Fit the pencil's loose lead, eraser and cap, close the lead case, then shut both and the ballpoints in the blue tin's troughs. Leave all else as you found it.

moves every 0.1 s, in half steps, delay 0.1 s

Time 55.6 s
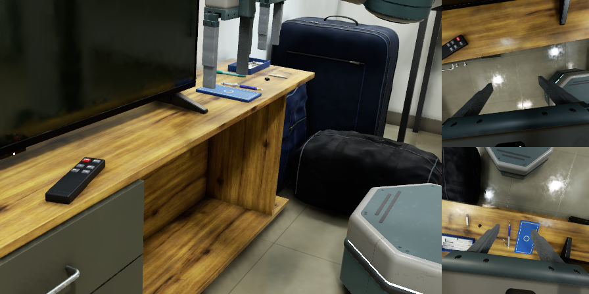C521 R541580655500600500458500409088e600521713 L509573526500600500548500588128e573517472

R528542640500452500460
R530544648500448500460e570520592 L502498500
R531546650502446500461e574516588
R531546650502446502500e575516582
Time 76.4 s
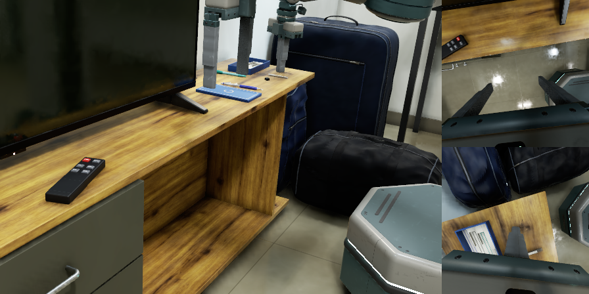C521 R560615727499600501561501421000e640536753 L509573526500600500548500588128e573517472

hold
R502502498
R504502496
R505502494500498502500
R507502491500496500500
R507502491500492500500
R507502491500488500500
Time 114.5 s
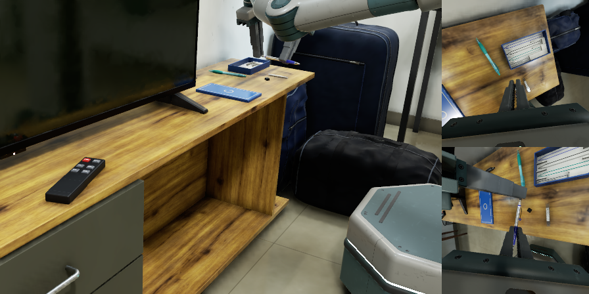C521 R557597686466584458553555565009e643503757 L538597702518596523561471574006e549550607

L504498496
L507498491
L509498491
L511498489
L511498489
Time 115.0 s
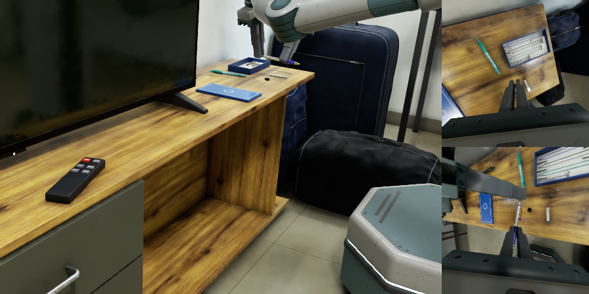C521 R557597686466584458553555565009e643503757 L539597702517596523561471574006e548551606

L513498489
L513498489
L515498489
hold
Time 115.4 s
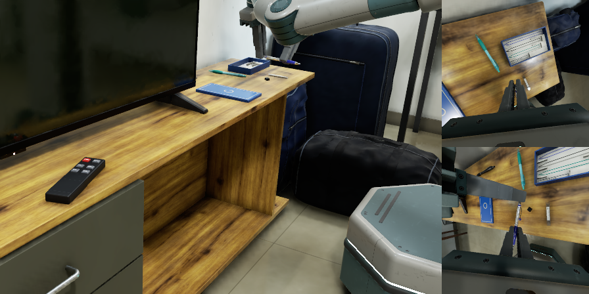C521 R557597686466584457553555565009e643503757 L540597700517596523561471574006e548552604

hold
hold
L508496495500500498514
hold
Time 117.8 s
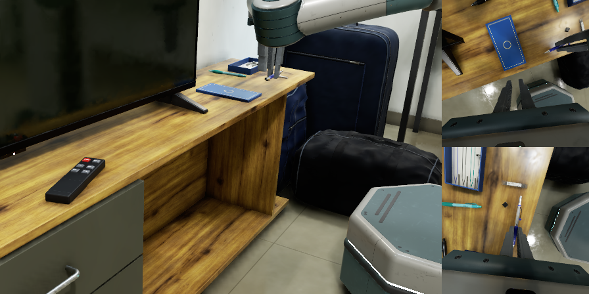C521 R549609677498600499591501458009e607496724 L539591626503600506563494577020e535542542

R502538498 L531498395488500505500e511460417
R500524502 L523498434e510480451
Le504490480
hold
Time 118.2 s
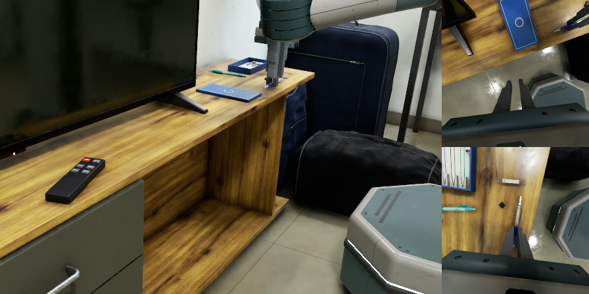C521 R548614676500600500589500455009e605500721 L543591610499600501563500577020e537537527

R502500500
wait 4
L502498502
hold
hold
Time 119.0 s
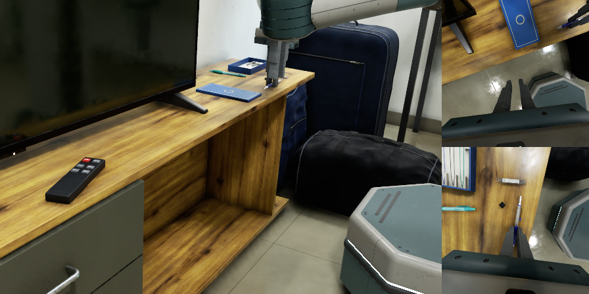C521 R548615676500600500589500455009e605500721 L544591609500600500563500577020e537536526

L502498502
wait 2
R502498500500500500511 L504500528500498500500
R502494500 L507504558500496500500
R502470502 L510510597500492500500
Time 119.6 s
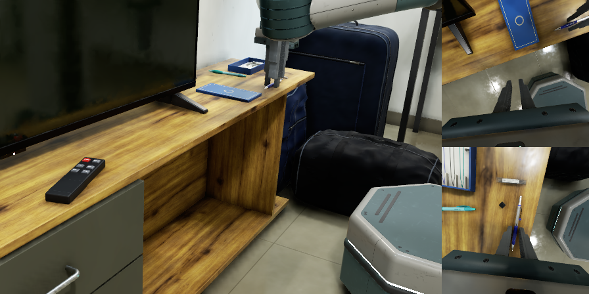C521 R548615676500600500589500455020e605500721 L544591611500600500563500578020e537537527

R506444505498502500500 L511514626500490500500
R532428523498508500500 L512516645500488500500
R564428547500516500500e553438556 L515516653500488502500e485494654
R596444570500522500500e575448580 L515518655500486502500e493486653
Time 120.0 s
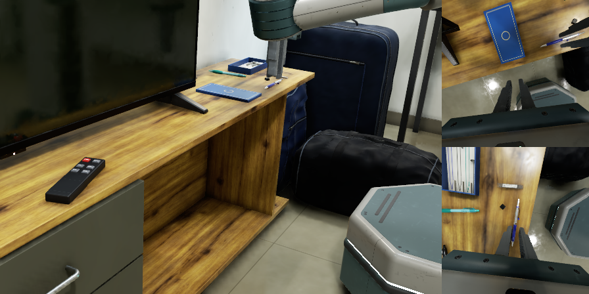C521 R551607678500600500588500453020e607496723 L545594632501600500558500581020e534540546

R615460585500528500500e595470600 L513516655500486502500
R624472592500530498500e610486609 L513518655502486502500
R628476596500532498500e624508614 L513518657502488502500
R628478596500532498500 L513518655502488502500
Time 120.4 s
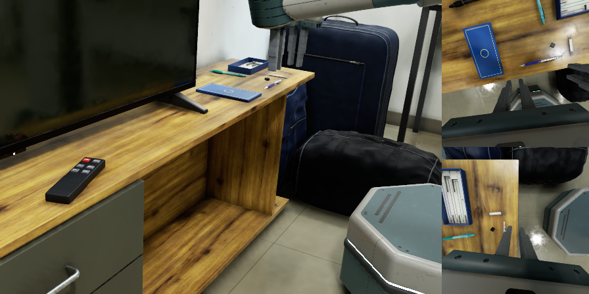C521 R569600692499600500580501440020e622488738 L547597657500600499552500586020e533538572

R630478595500530498500 L513516655502488502500
R630478595500530498500e648522592 L513516655502486502500
R630476593500530498500 L513518653502486502500
R628478596500532498500 L513520649502488502500
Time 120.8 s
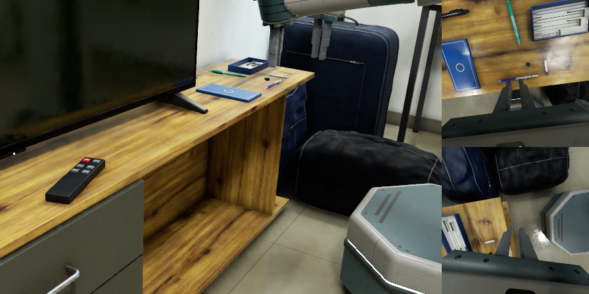C521 R590596708499600500568500427020e645489755 L549600683501600499545501589020e540539596

R628478594500532498500e674532562 L512526638502490502500
R626478592502530498500e675538550 L507534610
R620478586502528498500e667532534 L505540578
R601482574502524498500 L502530542
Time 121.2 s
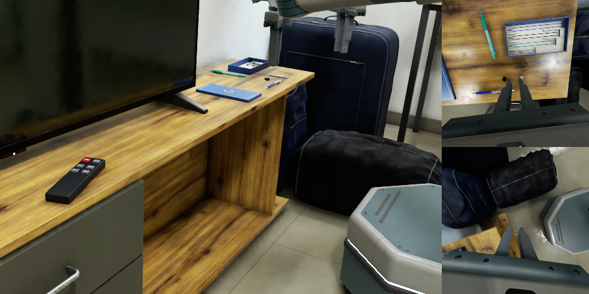C521 R611593724499600500554500416020e674494767 L551605705501600499541501591020e552538619

R579486556502520498500 L500516518
R549490532
R525494516 L498502500502498502500
hold
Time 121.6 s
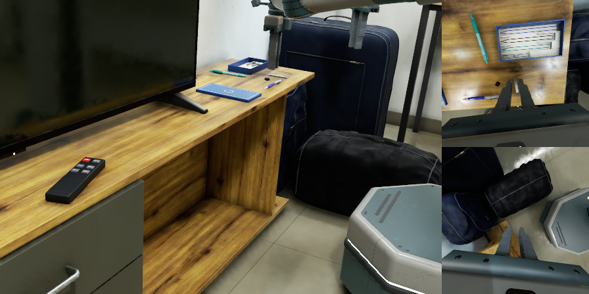C521 R623591733499600500545500411020e695497770 L551608709500600499540500591020e556539624

hold
hold
R500498498500500500500
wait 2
L500496496
hold
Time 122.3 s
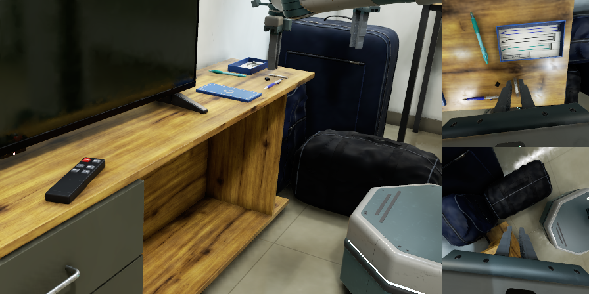C521 R624591734500600500545500410020e696498770 L551608709500600500540500592020e556540624

hold
hold
hold
L502514498
L502528498
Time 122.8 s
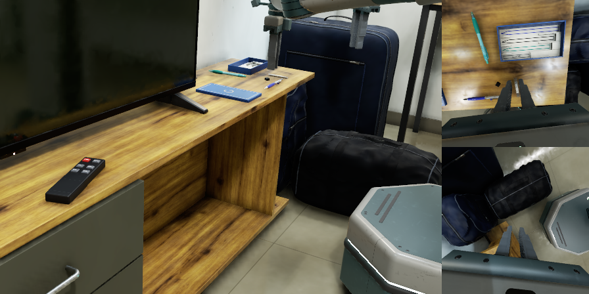C521 R624591734500600500545500410020e696498770 L551608709500600500540500592020e556540624

L502536498
L502532498
L502520498
hold
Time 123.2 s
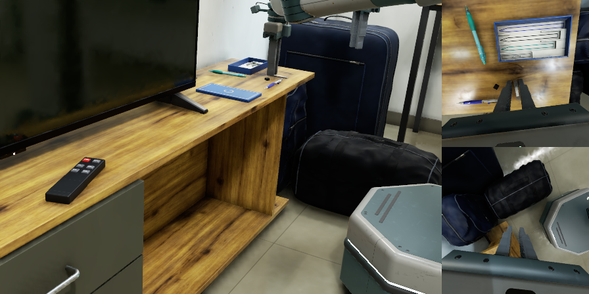C521 R624591734500600500545500410020e696498770 L551614709500600500540500592020e557542624

L500502498
hold
hold
hold
L502498498500500500480
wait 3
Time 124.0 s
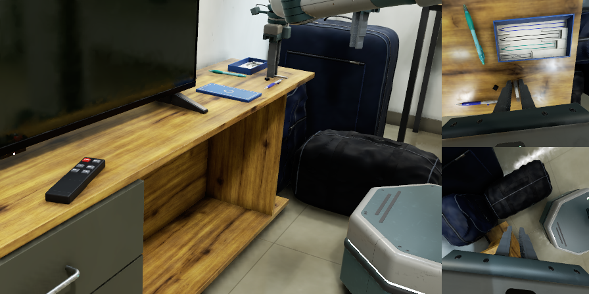C521 R624591734500600500545500410020e696498770 L551615709500600500540500592020e557543624

hold
hold
R487500493 L502482498497500492500
R464502483 L506456496492500479500
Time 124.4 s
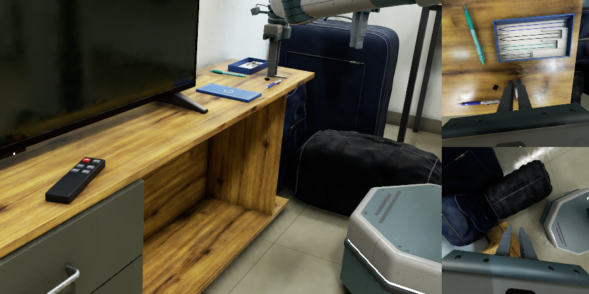C521 R624591734500600500545500410020e696498770 L551615709500600500540500592011e557543624

R433508467 L507434487497494464500
R403514450 L508422473512486453500e462488457
R387516441 L501430462532476451500e431524389
R382516438 L492448453551468458500e418564336
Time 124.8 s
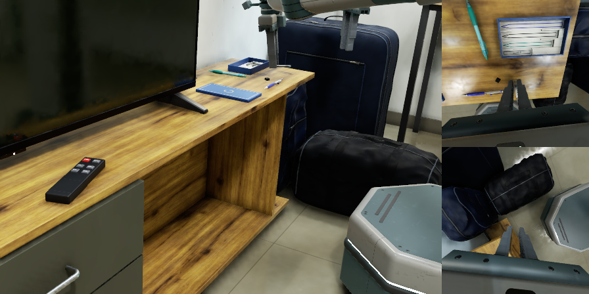C521 R612593728500600500545500410020e684496769 L552605707519598501535492593011e556540624

R385516439 L488464447561462463500e429594303
R381518440 L485470443570456468500
R374520436e359508448 L481468439578452469500
R366520433 L474466434582450475500
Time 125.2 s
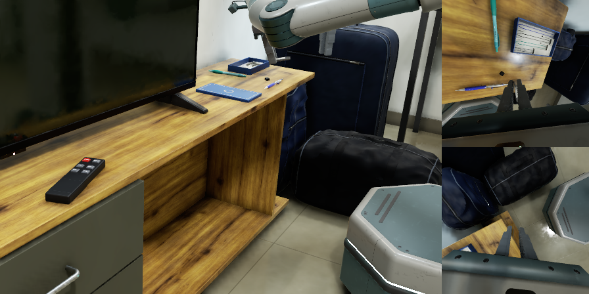C521 R593596719501600500544500410020e660496764 L550599699533586540510455589011e544552594

R364520431 L468464428587448483500
R364520431 L466462427590448490500
R366522431e375530420 L464460425590448498500
R370524435e383534416 L463458423589450505500
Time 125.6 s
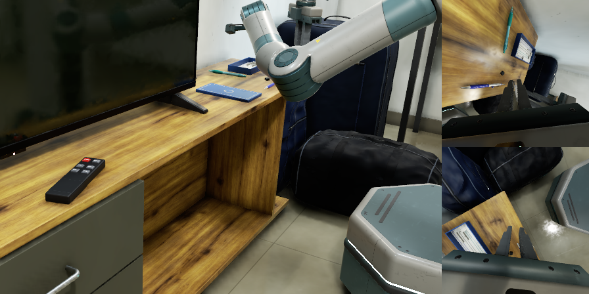C521 R570600708501600500544500410020e637499753 L545594688522553582482420557011e549574557

R379528440e393538415 L465458423583452509500
R404536452e418540429 L470464430571458510500
R431540466 L475472442557466509500
R462532483 L483484461537476507500
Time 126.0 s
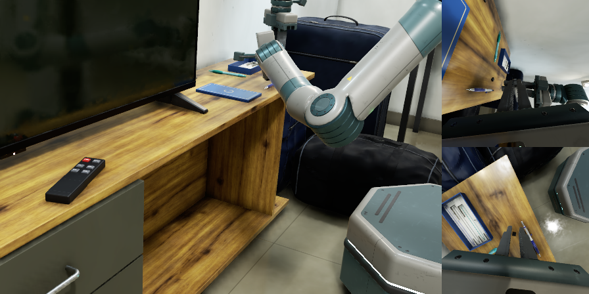C521 R551605698501600500544500410020e619504739 L539588676498512599477403511011e568591532

L490490481
hold
R500500500
hold
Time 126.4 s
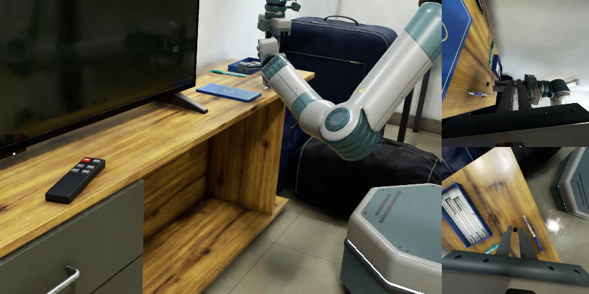C521 R547608696500600500545500410020e615507736 L537586673490500599479402498011e576597528

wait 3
L504498502
L504498504
hold
hold
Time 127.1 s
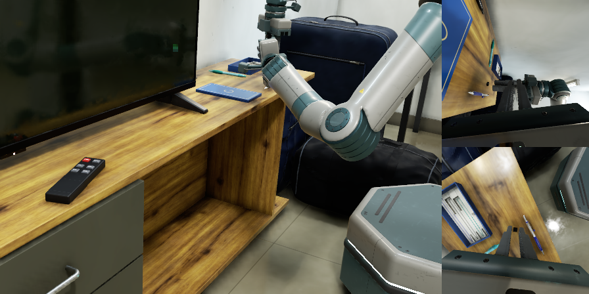C521 R547608696500600500545500410020e615507736 L537586673490500599479402498011e577597528

L502498500
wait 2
R504514500
R504528500
R506538501
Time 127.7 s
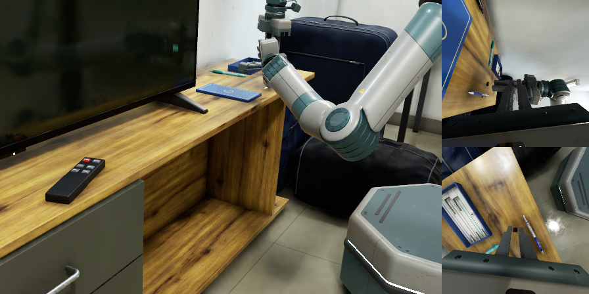C521 R547609696500600500544500410020e615508736 L537586673490500599479402498011e577597528

R504532502
R504520500
hold
hold
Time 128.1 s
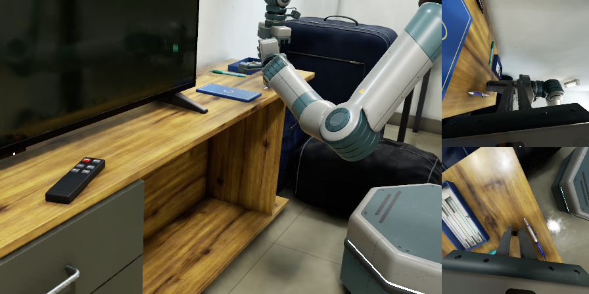C521 R548615697500600500544500410020e615511736 L537587673490500599479402498011e577597528

hold
R500500500500500500480
hold
hold
R502498500
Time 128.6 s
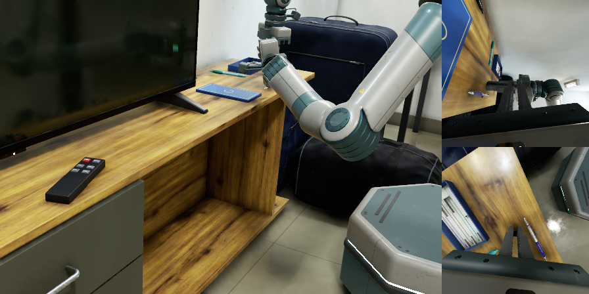C521 R548615696500600500545500410012e615512735 L537587673490500599479402498011e577597528

R502494500
R502470500
R504444500496502498500
R513422489479508492500e518476519
R524418476458512483500e529492530
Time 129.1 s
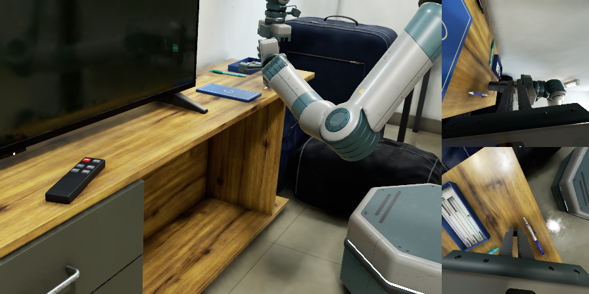C521 R548611696500600500544500410012e615510736 L537587673490500599479402498011e577597528

R533428461438518475500e535532537
R540442452421522468500e539568539
R544452448413526465500e543592537
R544452448407528464500e541602529
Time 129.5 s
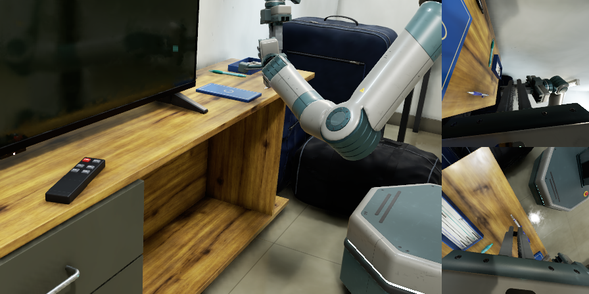C521 R552599691511595471534469411012e621512742 L537586673490500599479402498011e577597528

R542450448407528464500
R540450452409526463500
R537450457413526467500e545630506
R533452461419524469500e550644496
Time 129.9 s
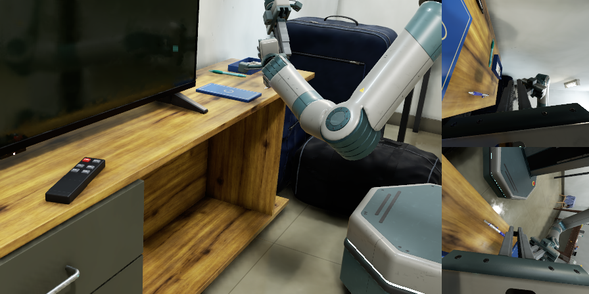C521 R559592683519565426510424436012e628528746 L537586673490500599479402498011e577597528

R531456467425522470500e553646488
R526460474431520472500e550640478
R516466479440518475500e542624470
R500474480450514480500e525604460
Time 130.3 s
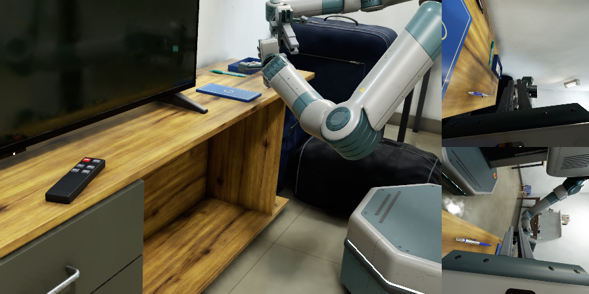C521 R564584677516525404489404474012e637550746 L537587673490500599479402498011e577597528

R481486484465510487500e496578452
R465498487e469552444
R459506491e457530447
R463508493e458514455
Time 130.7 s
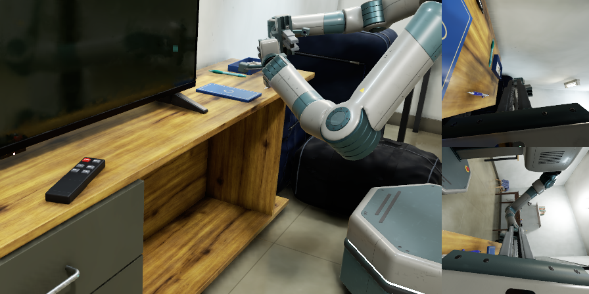C521 R562581675511501401480402497012e638564739 L537587673490500599479402498011e577597528

R477504494e472506472
hold
R498498498
hold
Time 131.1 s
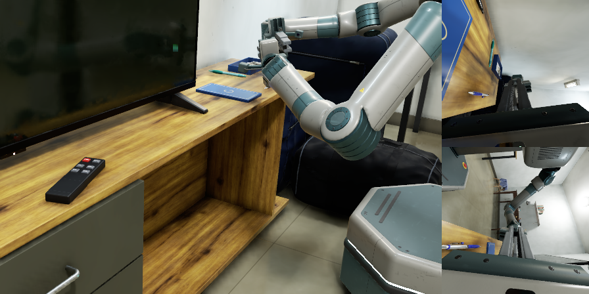C521 R557582674510500401479402498012e633566734 L537587673490500599479402498011e577597528

hold
R498500498
R496500496
R494500497
R494500497
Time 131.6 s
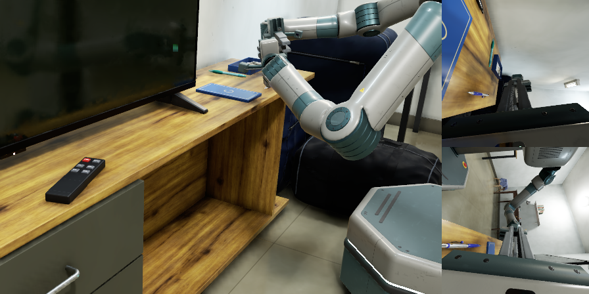C521 R556583673510500401479402498012e633566734 L537587673490500599479402498011e577597528

hold
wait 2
R500498500
hold
R498500500
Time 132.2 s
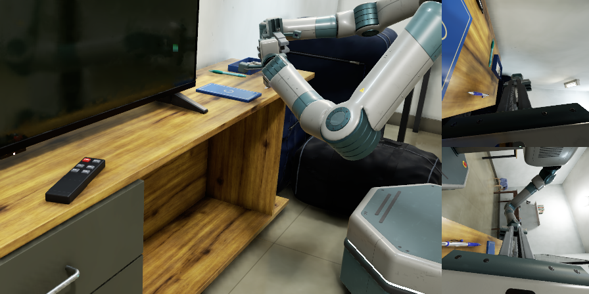C521 R555583673510500401479402498012e632566733 L537587673490500599479402498011e577597528

R496500500
hold
R496498498
R498498498
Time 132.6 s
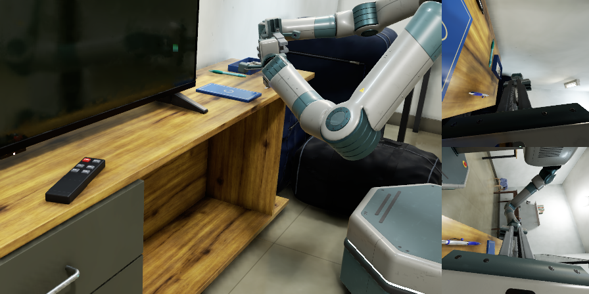C521 R555583673510500401479402498012e631565732 L537587673489500599479402498011e577597528

hold
hold
hold
hold
R500498498
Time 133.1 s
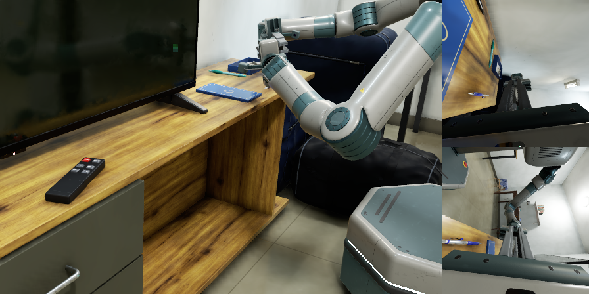C521 R554583673511500401479402498012e630565732 L537587673489500599479402498011e577597528

R502498498
hold
hold
L502498500
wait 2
R498500500
R494500499
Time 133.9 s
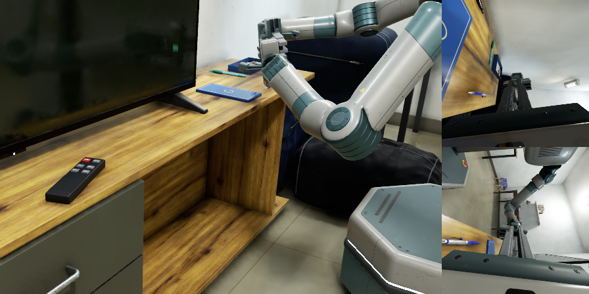C521 R554583673510500401479402498012e630565732 L537587673490500599479402498011e577597528

R492500499
R490500497
R488500497
R486500497
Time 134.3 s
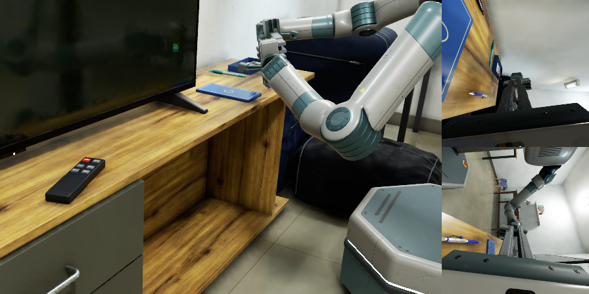C521 R553583673511500401479402498012e628565730 L537587673489500599479402498011e577597528

hold
R492500499
hold
hold
